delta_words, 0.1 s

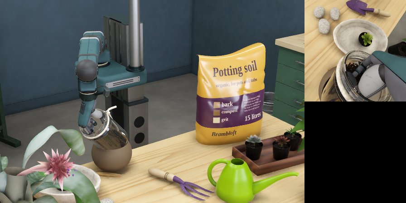R -186 752 1503, 52 79 33, -69 61 -38, 17, tips 15 25 125, 15 68 125, 7 45 63. Camera 1826, 0 39 92, 100 0 0

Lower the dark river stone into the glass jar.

R up 1 tipaway 0 close 15t501511498i502488497m500500500
